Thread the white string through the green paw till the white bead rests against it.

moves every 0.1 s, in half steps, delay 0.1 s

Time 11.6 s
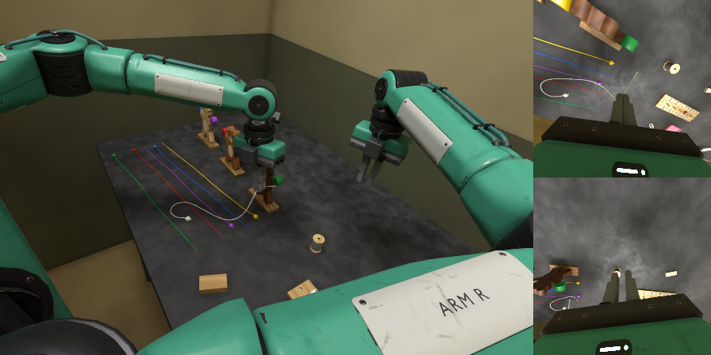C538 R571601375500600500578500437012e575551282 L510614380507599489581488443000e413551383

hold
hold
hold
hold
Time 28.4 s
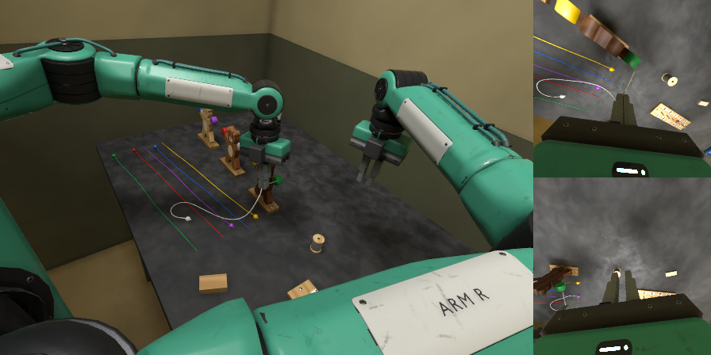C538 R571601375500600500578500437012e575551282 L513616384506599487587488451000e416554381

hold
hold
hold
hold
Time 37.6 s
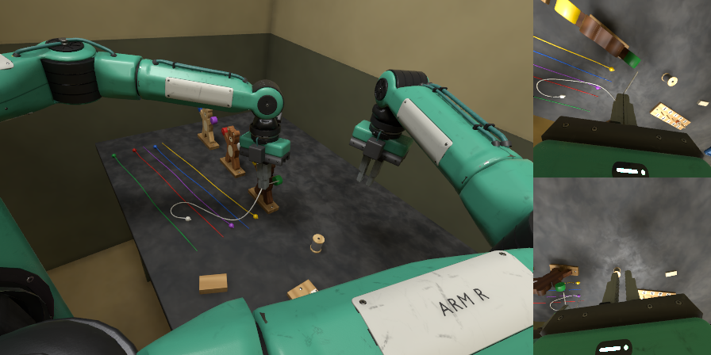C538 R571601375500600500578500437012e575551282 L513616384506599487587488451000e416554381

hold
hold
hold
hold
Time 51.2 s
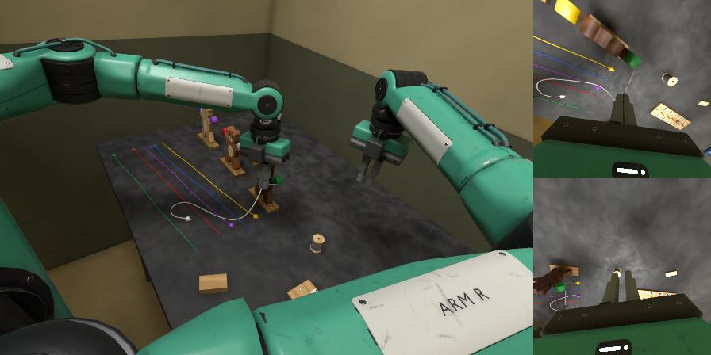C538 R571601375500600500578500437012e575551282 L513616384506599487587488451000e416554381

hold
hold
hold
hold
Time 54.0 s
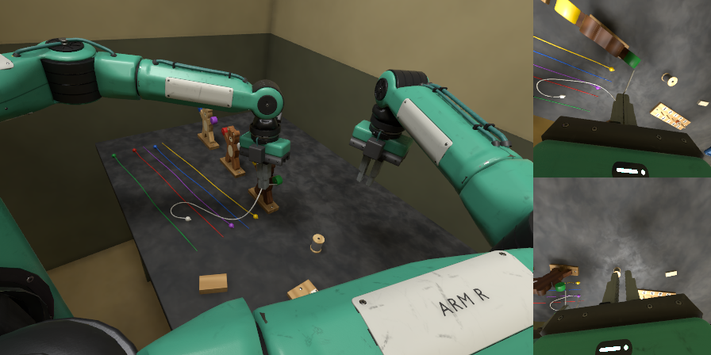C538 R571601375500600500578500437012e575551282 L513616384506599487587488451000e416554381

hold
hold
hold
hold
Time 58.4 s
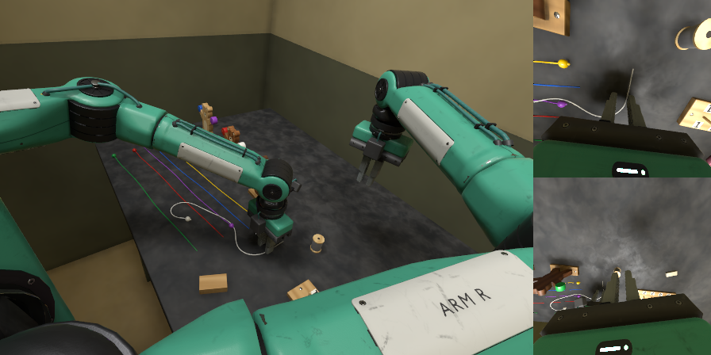C538 R571601375500600500578500437012e575551282 L518649364500600500563500422020e428568372

hold
hold
hold
hold
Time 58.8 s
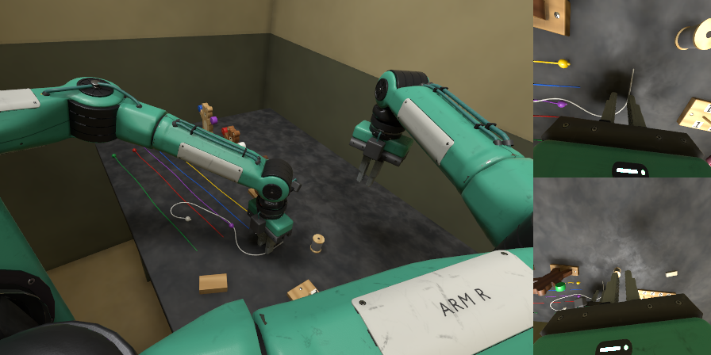C538 R571601375500600500578500437012e575551282 L518649364500600500563500422020e428568372

hold
hold
hold
hold
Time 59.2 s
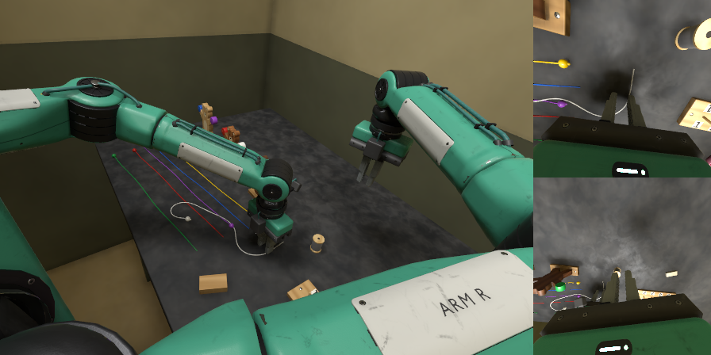C538 R571601375500600500578500437012e575551282 L518649364500600500563500422020e428567372

hold
hold
hold
hold
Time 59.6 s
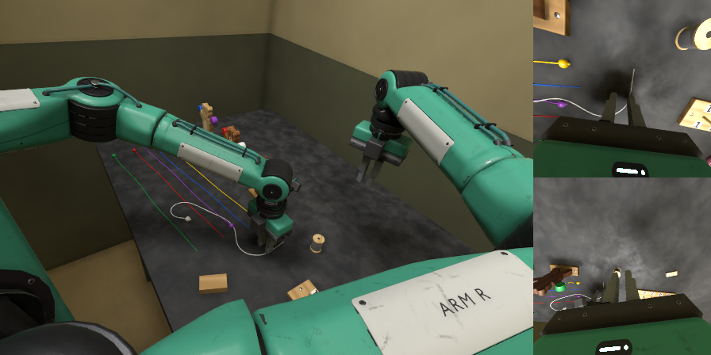C538 R571601375500600500578500437012e575551282 L518649364500600500563500422020e428567372

hold
hold
hold
hold
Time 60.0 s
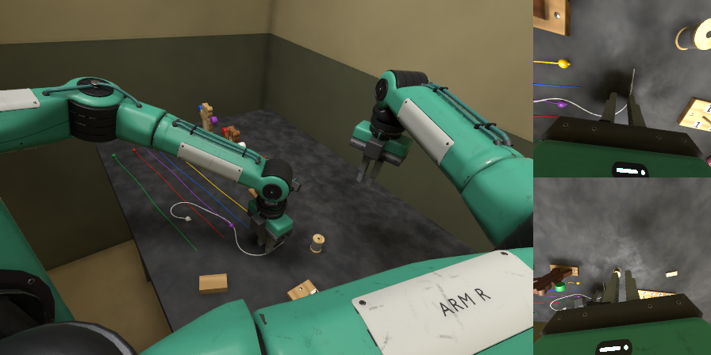C538 R571601375500600500578500437012e575551282 L518649364500600500563500422020e428567372

hold
hold
hold
hold
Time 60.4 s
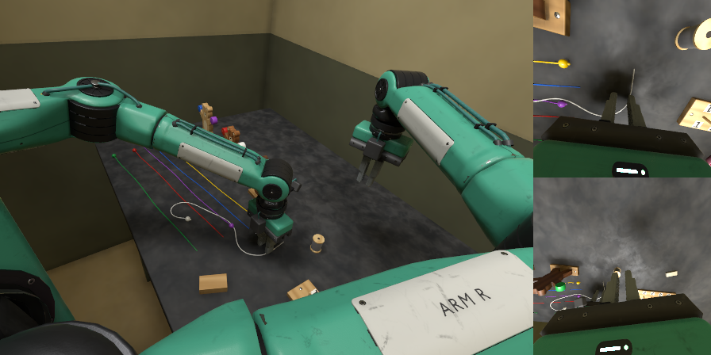C538 R571601375500600500578500437012e575551282 L518649364500600500563500422020e428567372

hold
hold
hold
hold
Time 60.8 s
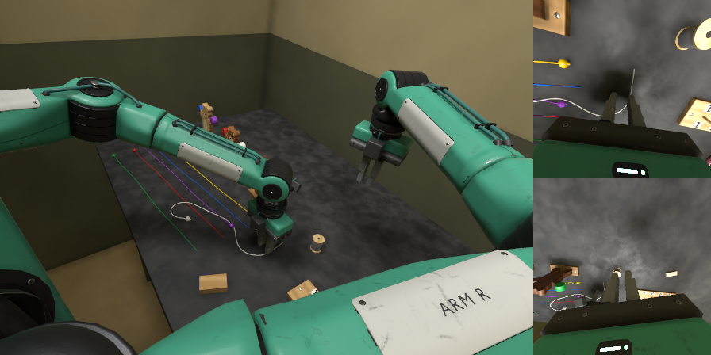C538 R571601375500600500578500437012e575551282 L518649364500600500563500422020e428567372

hold
hold
hold
hold
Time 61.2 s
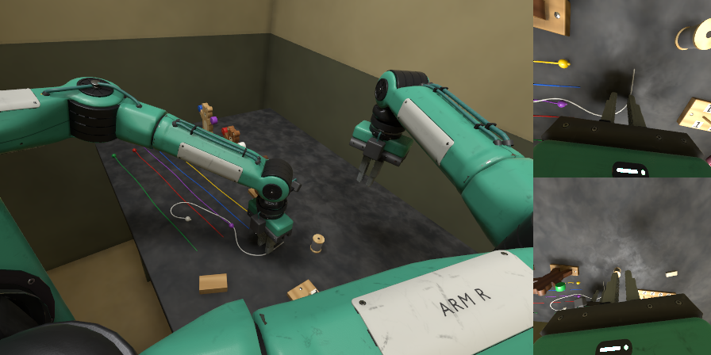C538 R571601375500600500578500437012e575551282 L518649364500600500563500422020e428567372

hold
hold
hold
hold
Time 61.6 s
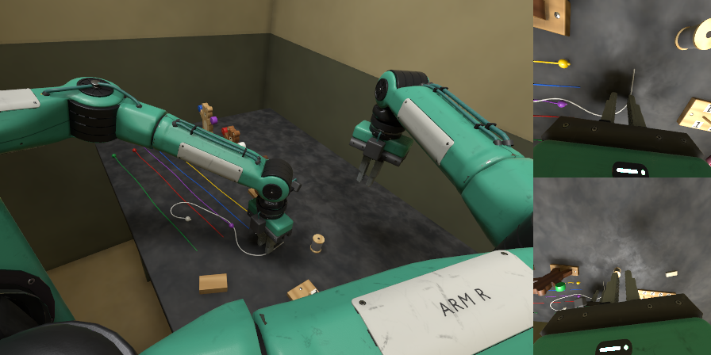C538 R571601375500600500578500437012e575551282 L518649364500600500563500422020e428567372

hold
hold
hold
R487502497500502500503 L488472501500498500505
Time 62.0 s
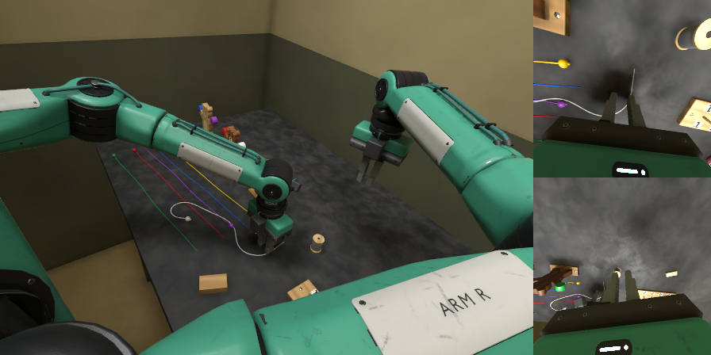C538 R571601375500600500578500437012e575551282 L518649364500600500563500422020e428567372

R478510493500504500505 L478444501500496500510
R469514490500504500500 L464428502500494498500e466454530
R463518490500504500500 L449422503500492500506e454448535
R454524487500508500500e500508502 L436414508500488500500e445444537
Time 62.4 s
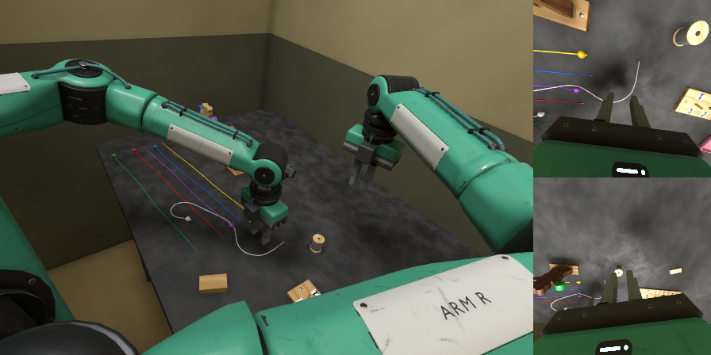C538 R566604374500600500576500435017e576551281 L512637364500600500566500425036e423561376

R446530485500510500500e500512498 L428412509498486500506e433444539
R435536482500510500500 L419416512498484500500e428444536
R424542480500510500500 L409422514500482502504
R419548477500512500500 L402428519500480502500
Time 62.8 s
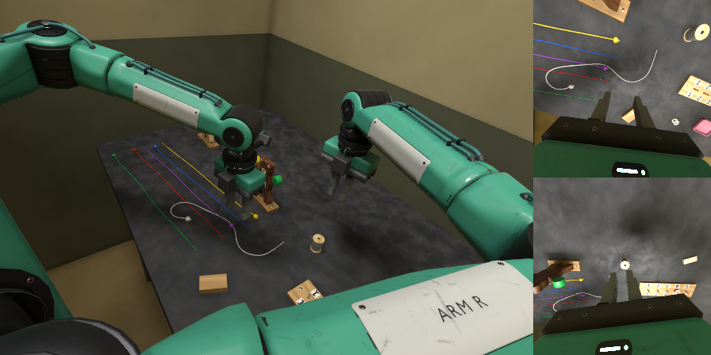C538 R554612371500600500571500430017e576554280 L497619367500600500573500432046e408548385

R417550477500514500500 L396436523498478500505e404456527
R422552478500512500500 L391440524498476500500
R428554481500510502500 L391440524498476502504
R437558481500510502500 L389442524498476502500
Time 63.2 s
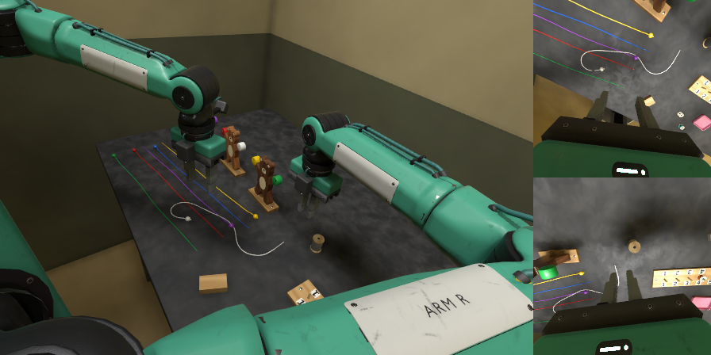C538 R537623367501600500565500424017e575558282 L475606372501600500584499445055e387538392

R443560484500510500500e491522523 L389442524500476502505e388468504
R452560488500508500500 L389442524500476502500e389466496
R461558490500506500500 L397446525500480500500e395474490
R471552490 L436466514498488500500
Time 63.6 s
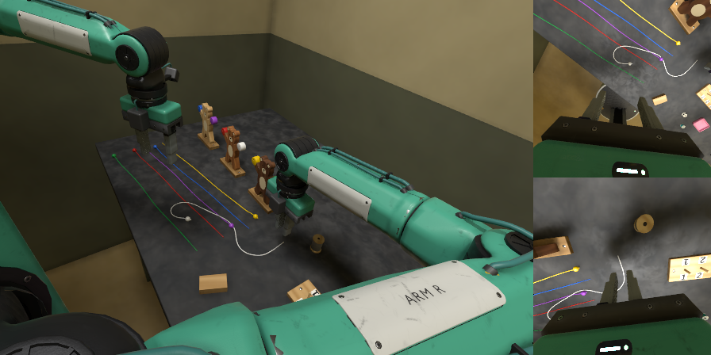C538 R526637364500600500559500420017e574563285 L452593378500600500592500461060e362530393

R478540493500502500500 L476488503
R489522496 L498498500
R496508499500502502500
R498498498
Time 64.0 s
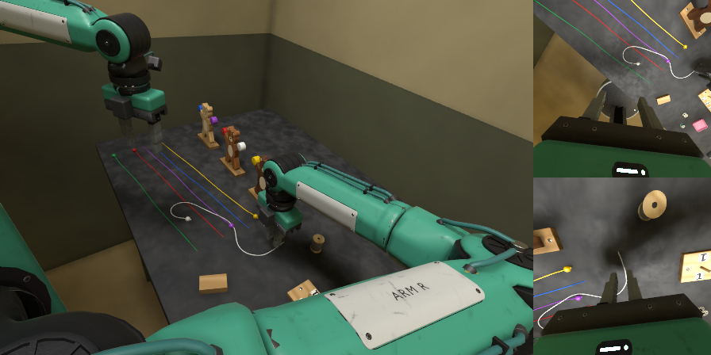C538 R522644363500600500558500419017e573568288 L446591379500600500593500464060e354529392

R497496497500500500500
hold
hold
R500498500 L498500498
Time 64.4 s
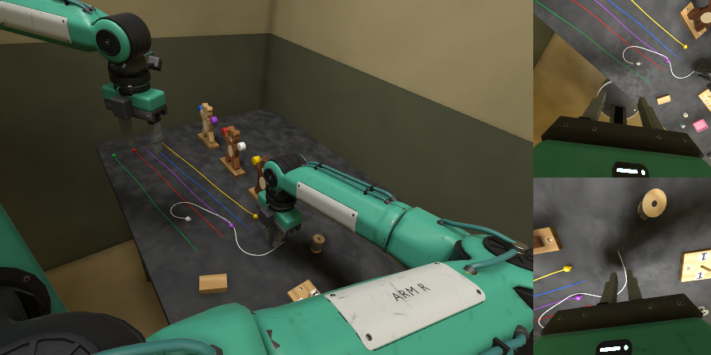C538 R522644363500600500558500419017e573568287 L446590379500600499593500464060e354529392

hold
R500498500
L500500498
hold
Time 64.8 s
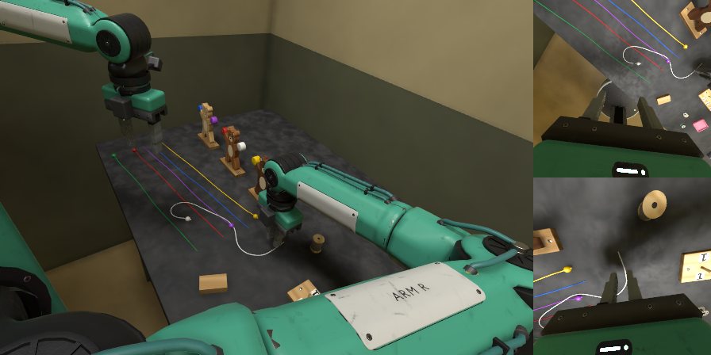C538 R522644363500600500558500419017e573568287 L446591379500600499593500464060e354529392

R500498498
hold
hold
R497500497
R497504495
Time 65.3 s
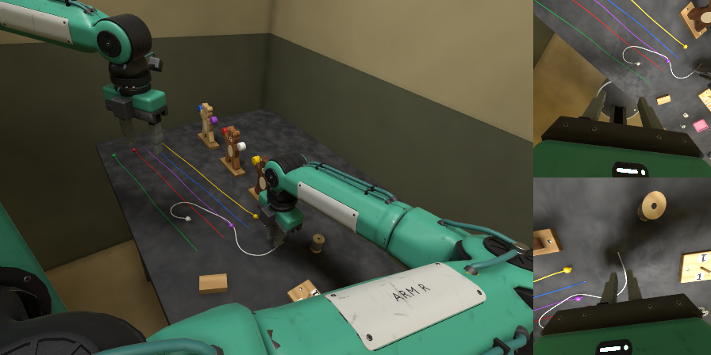C538 R523644363500600500558500419017e573568287 L447591379500600499593500464060e354529392

R497506495
R496506493500502500500
R496508493
R496508493
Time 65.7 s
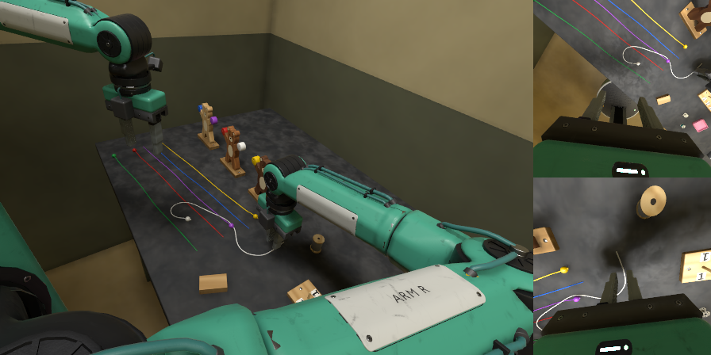C538 R522646362500600500557500418017e573568287 L447591379500600499593500464060e354529392

R496508493
R496508493
R496506493
R496506493
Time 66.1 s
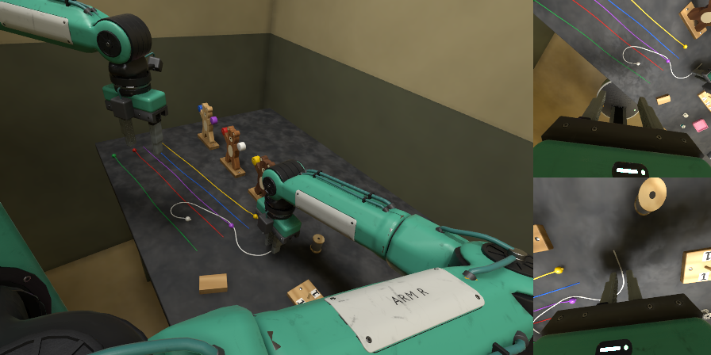C538 R522648361500600500557500418017e573569286 L447591379500600499593500464060e354529392

R495508495500502500500
R495508497
R493508497
R493508495
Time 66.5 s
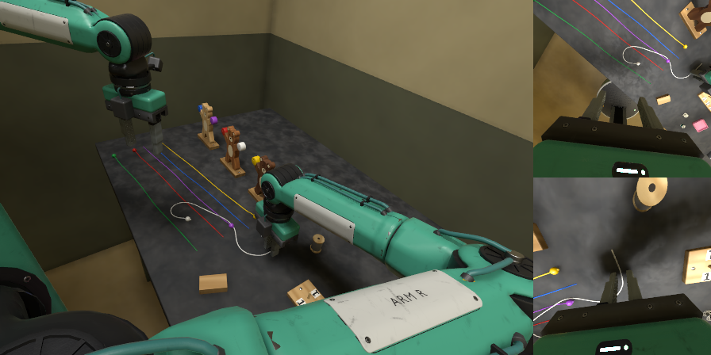C538 R521650360500600500556500417017e573570286 L447591379500600499593500464060e354529392

R493508495
R493506497 L497498497
R493506497
R498498498
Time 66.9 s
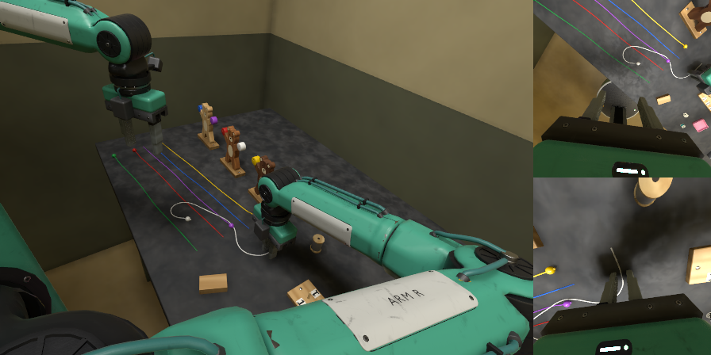C538 R520652360500600500557500418017e572571287 L446591379500600499593500464060e354529392

hold
hold
R500498498
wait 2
R500498500500500500483
hold
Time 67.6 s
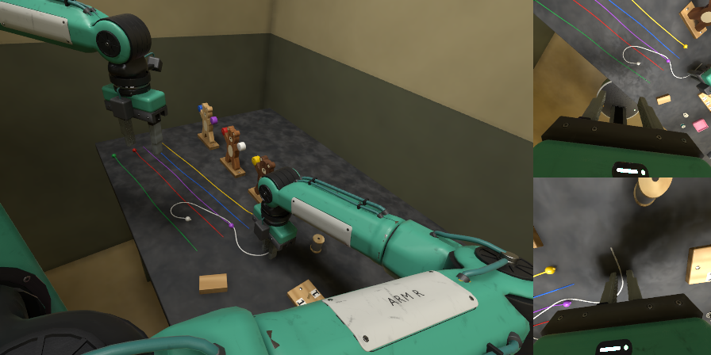C538 R520652360500600500557500418016e572571287 L446591379500600499593500464060e354529392

hold
R498498498
hold
R498488500
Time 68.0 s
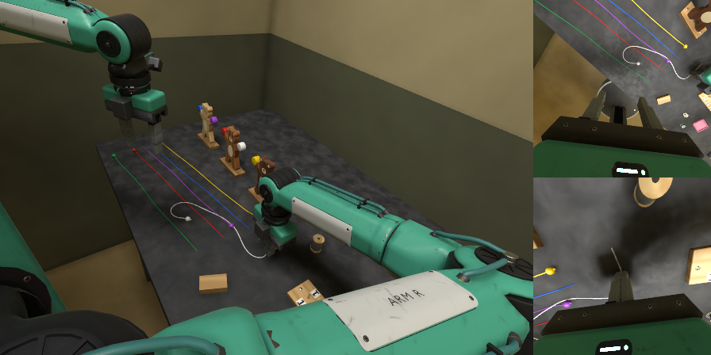C538 R520652360500600500557500418000e572571287 L446591379500600499593500464060e354529392

R498476502
R499462504
R497452507
R498444509
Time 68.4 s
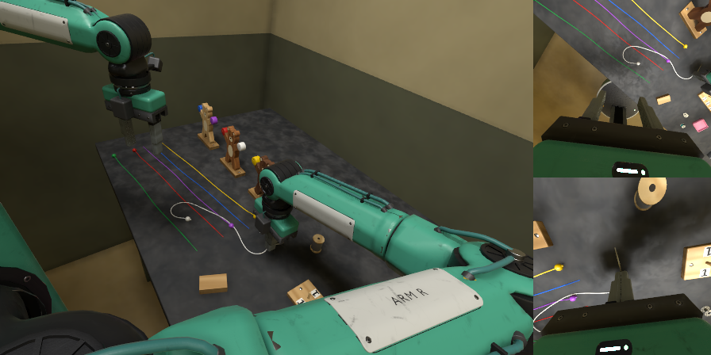C538 R520646361500600500557500418000e573570287 L446591379500600499593500464060e354529392

R498442511
R499460506
hold
hold
